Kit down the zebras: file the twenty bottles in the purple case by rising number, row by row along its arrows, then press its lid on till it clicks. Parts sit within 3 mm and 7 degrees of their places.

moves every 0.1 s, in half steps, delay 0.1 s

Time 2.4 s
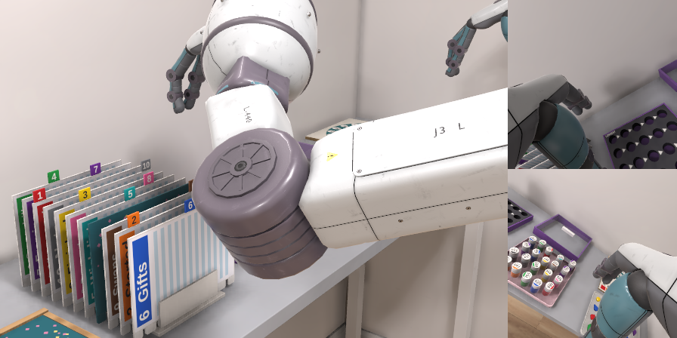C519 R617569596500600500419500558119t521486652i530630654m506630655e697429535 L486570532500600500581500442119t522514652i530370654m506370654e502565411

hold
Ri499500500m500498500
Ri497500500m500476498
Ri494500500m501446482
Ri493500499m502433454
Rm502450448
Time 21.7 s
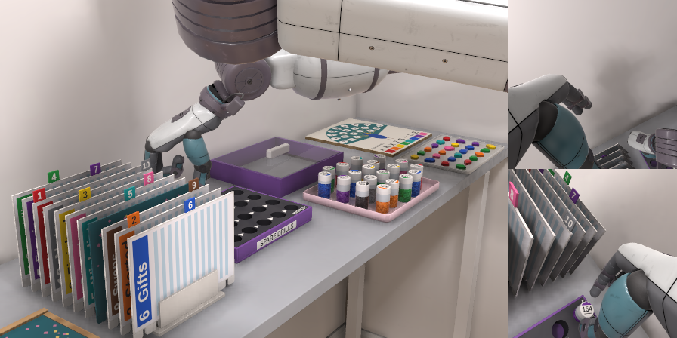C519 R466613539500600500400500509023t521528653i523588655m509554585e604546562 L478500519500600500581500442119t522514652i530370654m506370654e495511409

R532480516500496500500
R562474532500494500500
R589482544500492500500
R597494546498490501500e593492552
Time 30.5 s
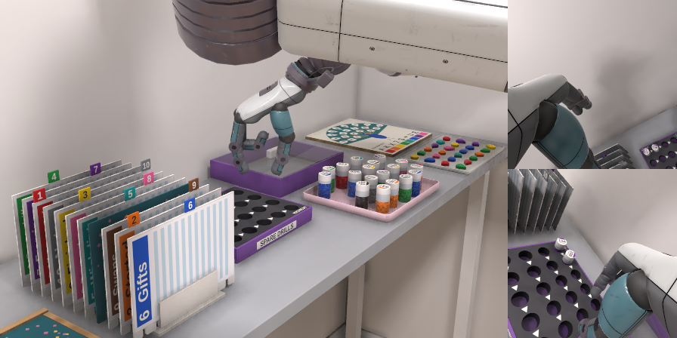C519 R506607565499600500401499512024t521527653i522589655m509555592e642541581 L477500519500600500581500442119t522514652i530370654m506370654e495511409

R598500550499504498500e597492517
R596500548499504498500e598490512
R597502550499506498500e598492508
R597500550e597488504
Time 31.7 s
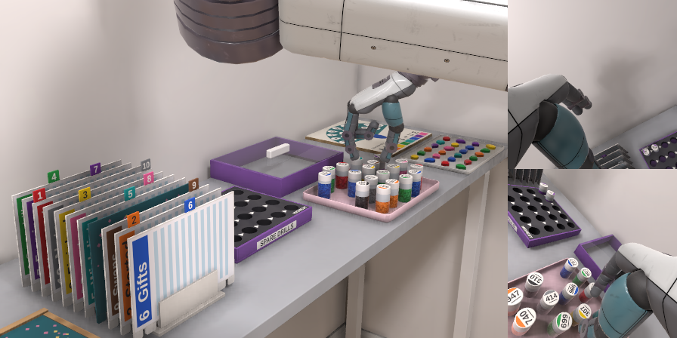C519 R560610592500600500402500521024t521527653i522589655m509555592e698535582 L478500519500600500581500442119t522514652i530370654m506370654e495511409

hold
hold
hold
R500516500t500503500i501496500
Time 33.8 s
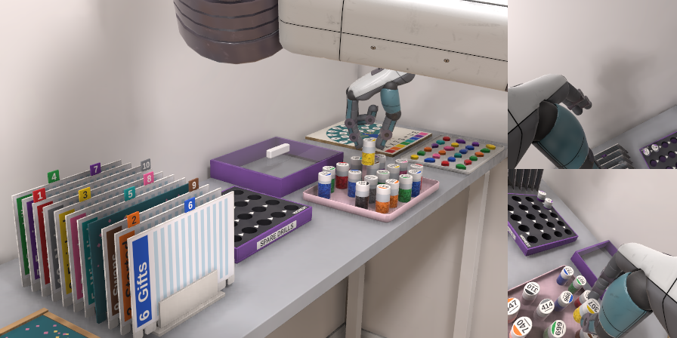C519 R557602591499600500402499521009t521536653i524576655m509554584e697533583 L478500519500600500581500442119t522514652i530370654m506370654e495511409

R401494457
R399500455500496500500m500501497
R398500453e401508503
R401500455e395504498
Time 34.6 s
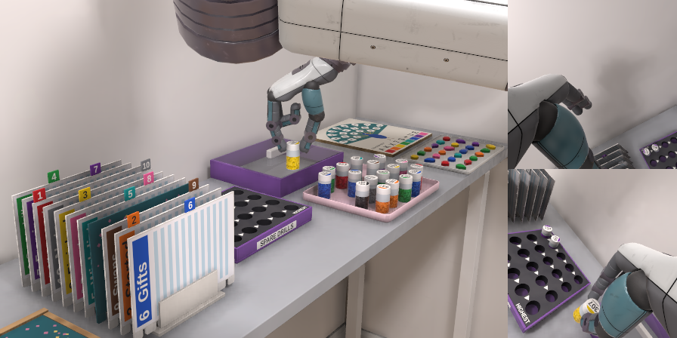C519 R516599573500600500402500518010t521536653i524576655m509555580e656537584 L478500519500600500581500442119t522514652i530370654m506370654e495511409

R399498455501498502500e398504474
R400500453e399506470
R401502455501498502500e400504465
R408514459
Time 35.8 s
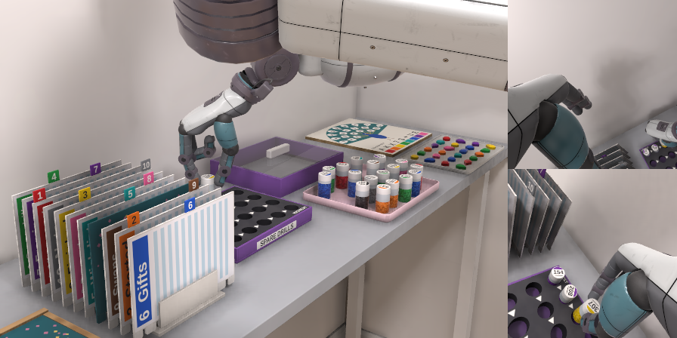C519 R479610556500600500401500515010t521536653i524576655m509555580e618544571 L478500519500600500581500442119t522514652i530370654m506370654e495511409

R500510500
R500514500
R500512500
R502510499
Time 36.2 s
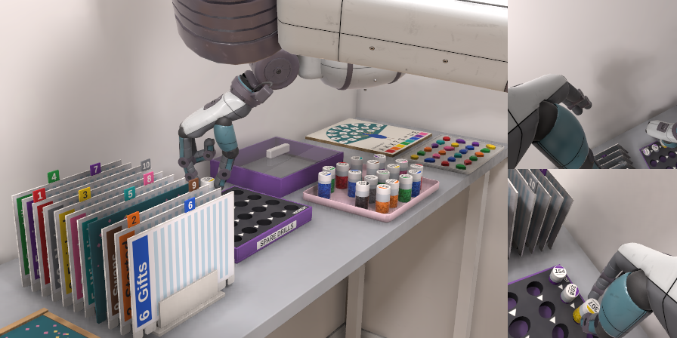C519 R479612556500600500401500515010t521536653i524576655m509555580e618545571 L478500519500600500581500442119t522514652i530370654m506370654e495511409

hold
hold
hold
R500518500t501508498i501492498e498502499
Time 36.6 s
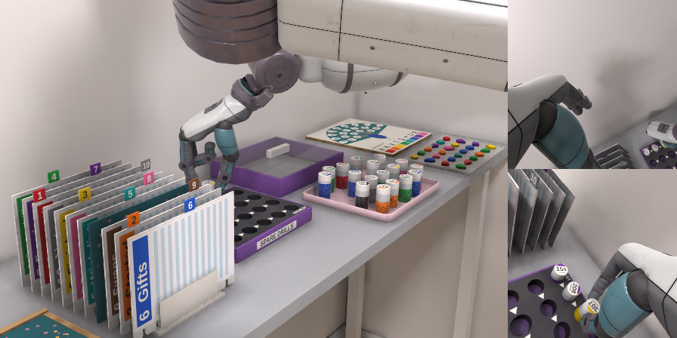C519 R479613556500600500401500515010t521536653i524576655m509555580e618546571 L478500519500600500581500442119t522514652i530370654m506370654e495511409

R500532500t499500500i500499500e497508497
R500528500t500499500i500501500
hold
Rt501500500i500501500
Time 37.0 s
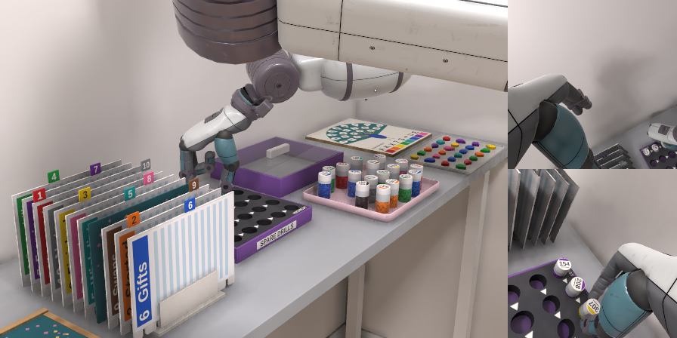C519 R479618556500600500401500515012t521534653i523578655m509555580e617547570 L478500519500600500581500442119t522514652i530370654m506370654e495511409

Rt501499500i500501500
R500496500t500495500i499505500m500500501
R500490500t500491500i498512499m500499506
R500468500t500493500i499510500m500500507
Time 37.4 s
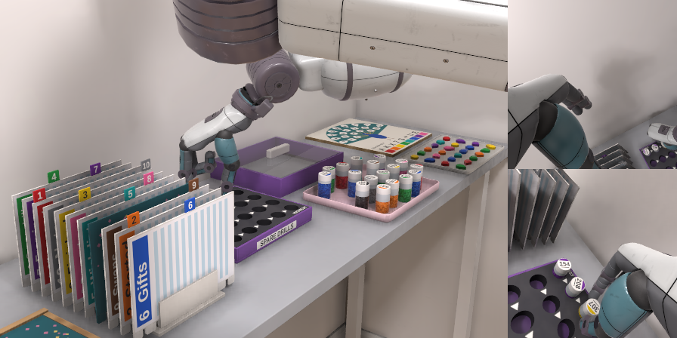C519 R479617556500600500401500515017t521531653i523581655m509555580e617547570 L478500519500600500581500442119t522514652i530370654m506370654e495511409

R506448500500498500500t500497500i499506500m499500507
R535448506500494500500t500501500i500501500m499500507
R569464513499490498500m500499506e567478534
R593482518498486501500e587484541
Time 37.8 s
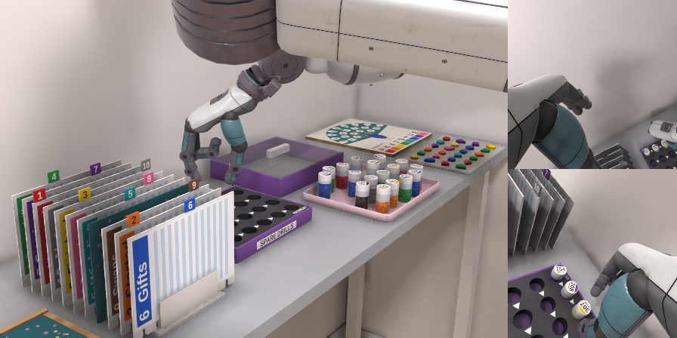C519 R484609557500600501401500512025t521527653i522589655m508555589e621543573 L477500519500600500581500442119t522514652i530370654m506370654e495511409

R603494517498482501500m500500502
R608502518499482498500
R607500516499482498500
R608500518498482499500m500500501
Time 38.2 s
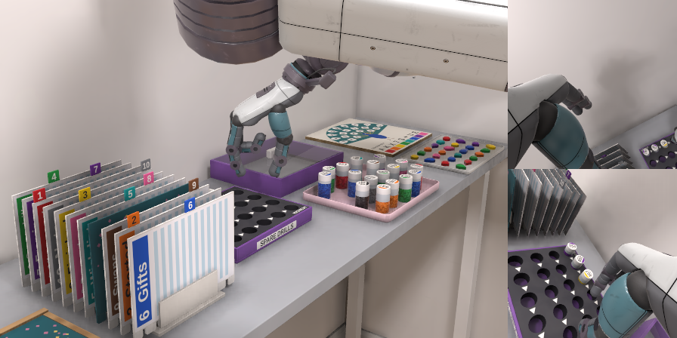C519 R505607560499600501400499500024t522527653i522589655m509554592e641541581 L478500519500600500581500442119t522514652i530370654m506370654e495511409

R608502518498482499500e604490519
R608502518498482499500e600486514
R608502518499482498500e603488509
R608504518499482498500e599492504
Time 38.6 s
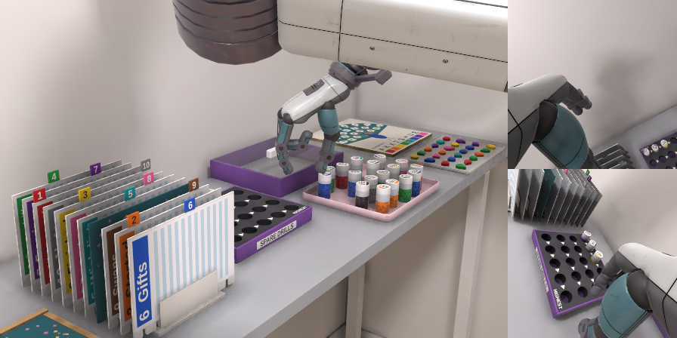C519 R524607563499600501401499489024t522527653i522589655m509554593e663540585 L478500519500600500581500442119t522514652i530370654m506370654e495511409

R607504516497482497500e598490500
R599514516497484497500
R586526514499486498500
R553522509
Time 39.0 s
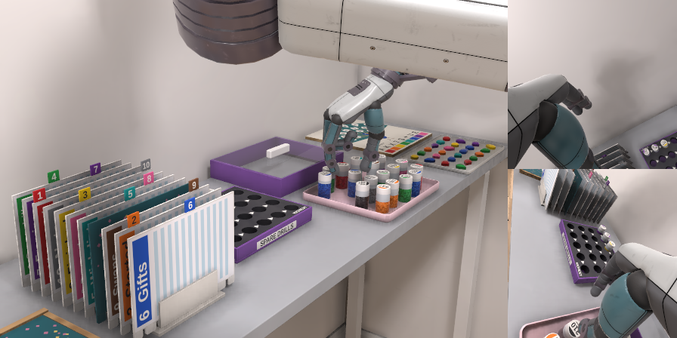C519 R548608567499600500403499475024t522527653i522589655m509554593e683538585 L478500519500600500581500442119t522514652i530370654m506370654e495511409

R518508505
hold
hold
hold
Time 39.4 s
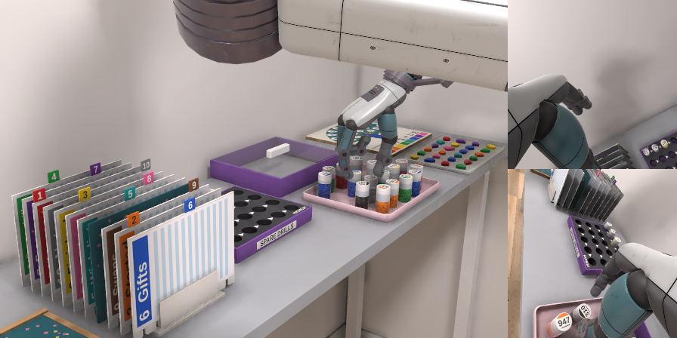C519 R553610568500600500404500473024t522527653i522589655m509554593e689538584 L478500519500600500581500442119t522514652i530370654m506370654e495511409

hold
R500516500t500503500i500497500
R498532499t500505500i500496500
R498538499i500496500
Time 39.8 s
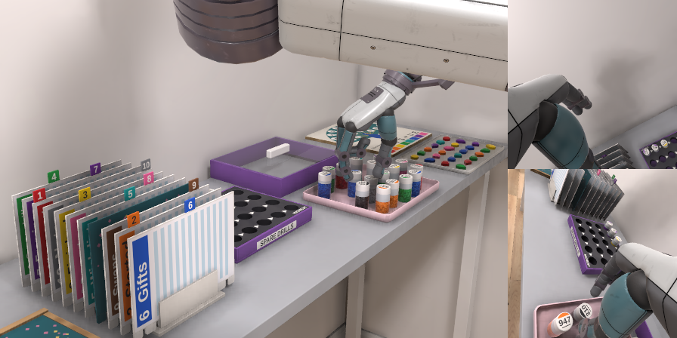C519 R553613567500600500404500473022t522529653i522588655m509554593e689538584 L478500519500600500581500442119t522514652i530370654m506370654e495511409

R498528501t500504500i501496500
R501516502t500504500i501496500
Ri501496500
R500500500t500504500i500496500
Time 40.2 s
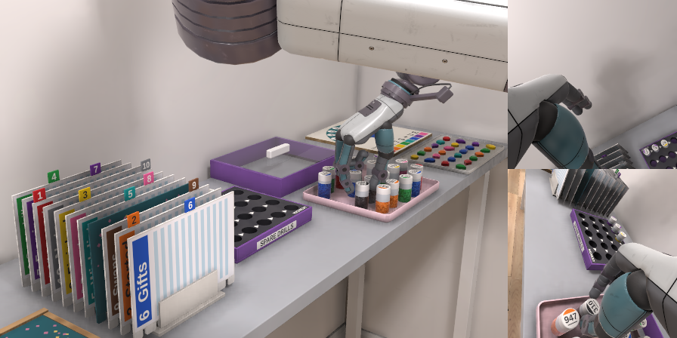C519 R552618567500600500404500473015t522533653i523584655m509554593e688541584 L477500519500600500581500442119t522514652i530370654m506370654e495511409

Rt500504500i500496500
Ri500496500
Rt499500500i500499500
R500496500t500506498i501494498m500500498
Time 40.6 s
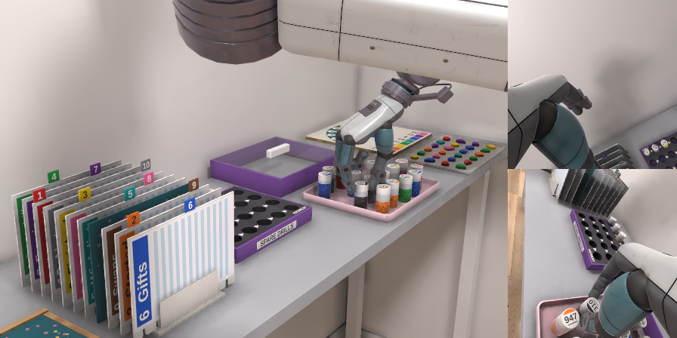C519 R552618567500600500404500473011t522536653i523580655m509554593e688541584 L478500519500600500581500442119t522514652i530370654m506370654e495511409

R502478499t501513496i502488496m500499496
R502454499t502517495i502484495e507478502
R500432500m500500496
R494424500m500500496
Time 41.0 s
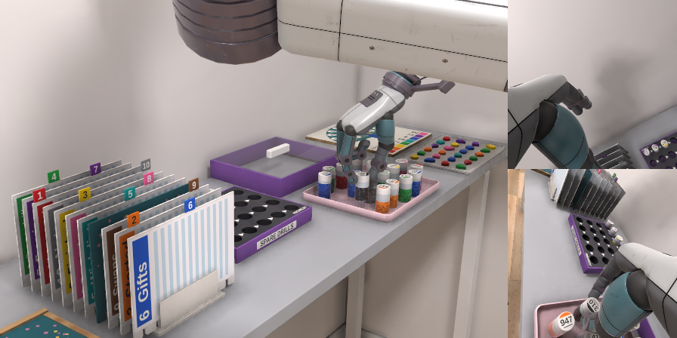C519 R553611568500600500404500473008t521538653i523579654m509553589e689539584 L478500519500600500581500442119t522514652i530370654m506370654e495511409

R461438497500504500500m500500496
R428460497500510500500m500500496
R400480494499514498500e406498507
R388494496500516500500m500500496e399500503
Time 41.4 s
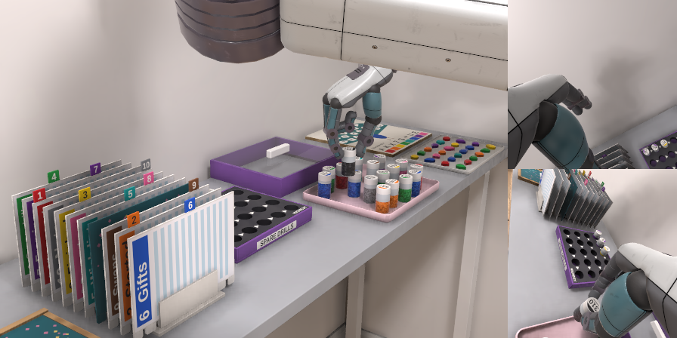C519 R543600567500600500402500478008t521538653i523579654m509554584e683536585 L478500519500600500581500442119t522514652i530370654m506370654e495511409

R386500495500516500500e395504498
R388500494501516502500m500500497e393506492
R389500493501516502500m500501498e394506488
R388500496502516501500e392506482
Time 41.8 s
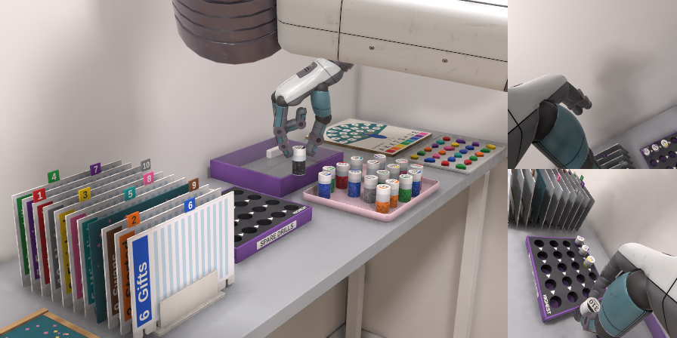C519 R519599566500600499401500489008t521538653i523579654m509554581e660537585 L478500519500600500581500442119t522514652i530370654m506370654e495511409

R388502496502516501500m500502498e393504478
R386502495502516501500e398502472
R396514494501516502500e403508469
R411528495501514502500e415514467
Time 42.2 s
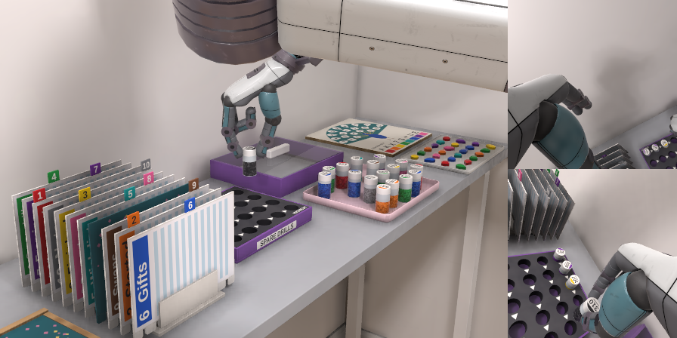C519 R499599565501600499400501499009t521538653i523579654m509556579e637537580 L478500519500600500581500442119t522514652i530370654m506370654e495511409

R448552499502508501500e451524477
R482562501e482528489
R501546502
hold
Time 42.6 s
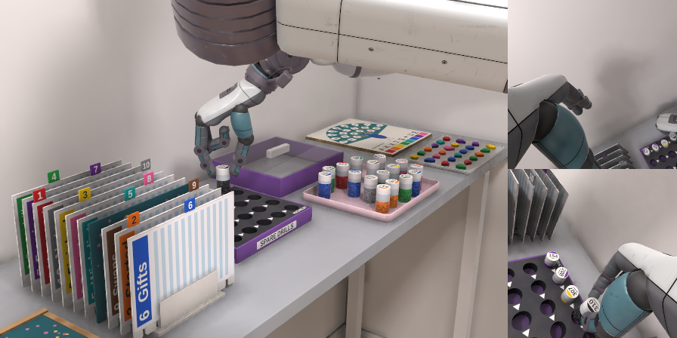C519 R486608564501600500400501505009t521538653i523579654m509556579e625541575 L477500519500600500581500442119t522514652i530370654m506370654e495511409

hold
R500502500
hold
R498506501
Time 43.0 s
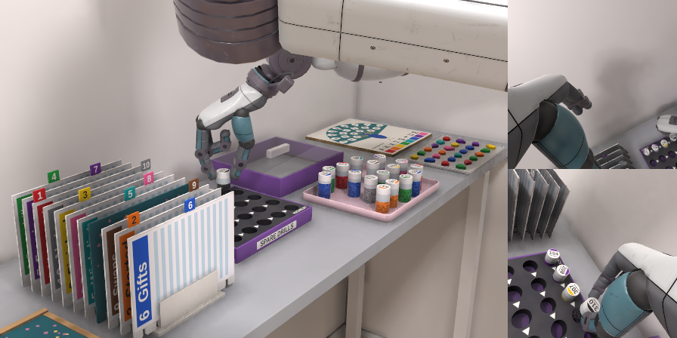C519 R486610565500600500400500505009t521538653i523579654m509556579e625543575 L478500519500600500581500442119t522514652i530370654m506370654e495511409

R498508501
R500512500
R500512500
R500510500
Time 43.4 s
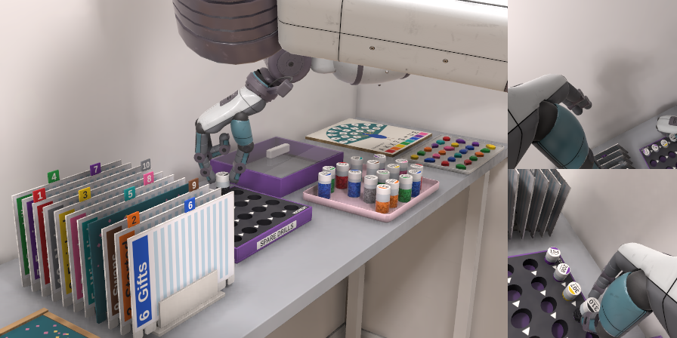C519 R486612565500600500400500505009t521538653i523579654m509556579e625543575 L478500519500600500581500442119t522514652i530370654m506370654e495511409

hold
hold
hold
R500518500t501508498i501492498
R502532499t499500500i500499500
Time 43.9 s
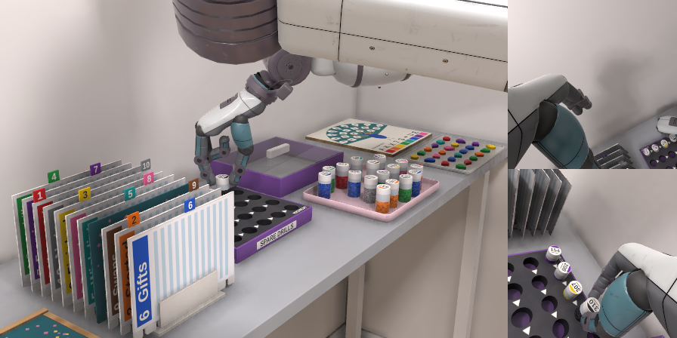C519 R486613565500600500400500505009t521538653i523579654m509556579e625544574 L478500519500600500581500442119t522514652i530370654m506370654e495511409

R502528499t500499500i500501500
hold
Rt501500500i500501500
Rt501499500i500501500
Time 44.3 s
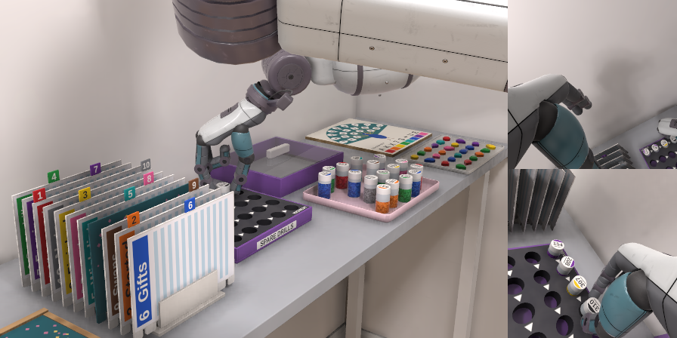C519 R486618565500600500400500505012t521536653i523580654m509556579e625546574 L478500519500600500581500442119t522514652i530370654m506370654e495511409

R500498500t500495500i499505500m500500501
R500492500t500491500i499509500m500499506
R500474500i499507500m500500507
R500458500t500496500m500500507e502476506
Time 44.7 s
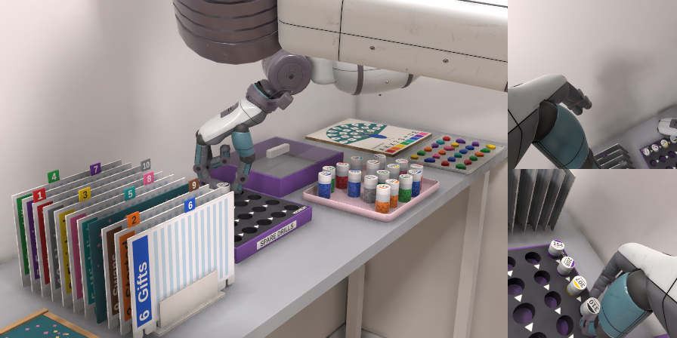C519 R486617565500600500400500505018t521532653i523585654m509556580e625546574 L478500519500600500581500442119t522514652i530370654m506370654e495511409

R500458500m500500507e504476505
R505472503m500499506e506484505
R527478515500502500500m500499505e529486514
R555476529500506500500m500500502
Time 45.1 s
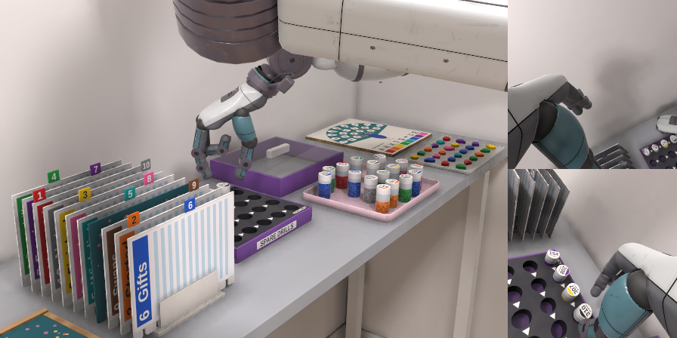C519 R486610565500600500400500505024t521527653i522589654m509555590e626542575 L478500519500600500581500442119t522514652i530370654m506370654e495511409

R577484542500506500500m500500502
R587494545498506501500
R589500546498506501500e585492525
R587500545499506498500
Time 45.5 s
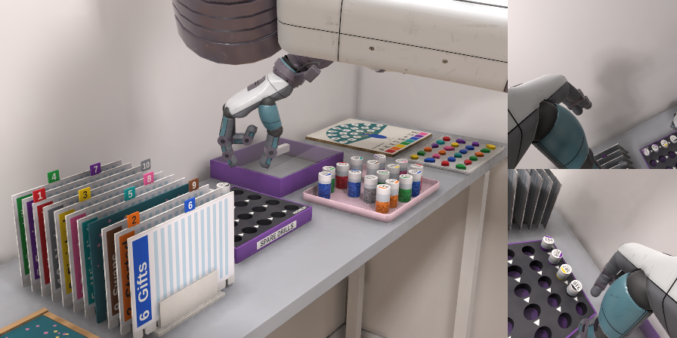C519 R501606572500600500400499509024t521528653i522589654m509554592e640540581 L478500519500600500581500442119t522514652i530370654m506370654e495511409

R585498546499506498500
R587502545499506498500
R587500547500506500500
R589500544500506500500e586488508
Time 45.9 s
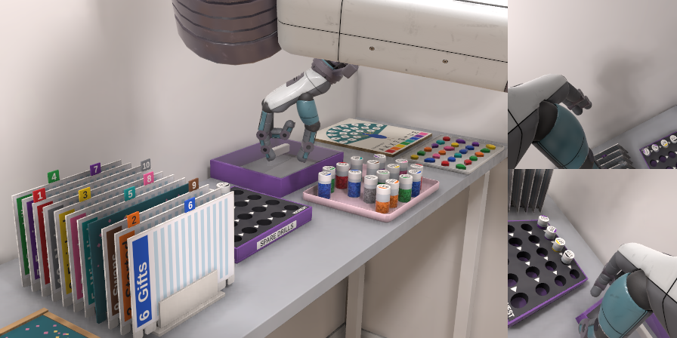C519 R517606580500600500401500513024t521527653i522589654m509554593e659539584 L477500519500600500581500442119t522514652i530370654m506370654e495511409

R589502544498508499500e583484504
R587502545498506499500
R578512543499506498500
R567526536
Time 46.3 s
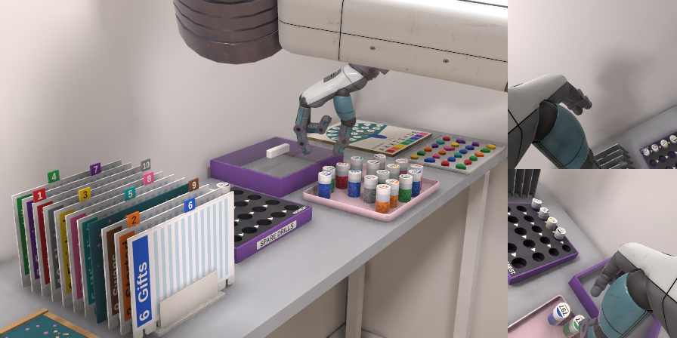C519 R536606590500600500402500519024t521527653i522589654m509554593e677537585 L478500519500600500581500442119t522514652i530370654m506370654e495511409

R540522521500504500500
R515508508500502500500
hold
hold
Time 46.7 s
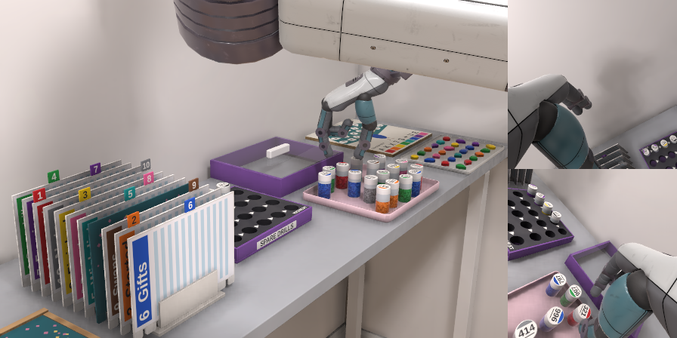C519 R547610596499600500402499521024t521527653i522589654m509554593e686537584 L478500519500600500581500442119t522514652i530370654m506370654e495511409

hold
hold
R500516500t500503500i500498500
R498532501t500504500i500496500
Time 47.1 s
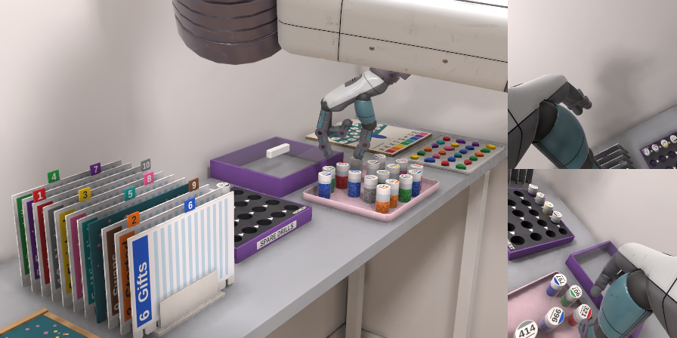C519 R547610596500600500402500521024t521527653i522589654m509554593e686537584 L478500519500600500581500442119t522514652i530370654m506370654e495511409

R498538501t500504500
R498528501t500503500i500496500
R500516500t500503500i501496500
Rt500503500
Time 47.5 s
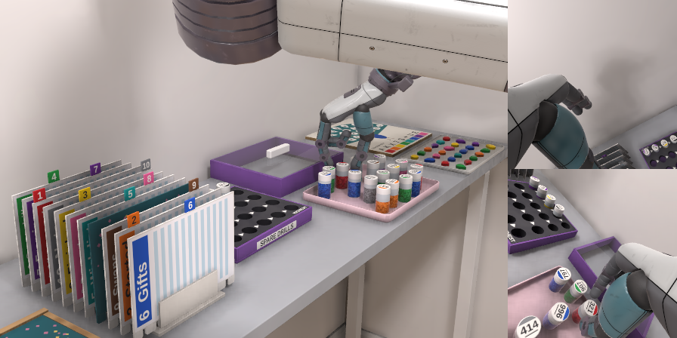C519 R547616596500600500402500521018t521532653i522585655m509554593e685540584 L478500519500600500581500442119t522514652i530370654m506370654e495511409

Rt500503500i501496500
R500500500t500503500i500496500
Rt500503500
Rt500503500i500496500
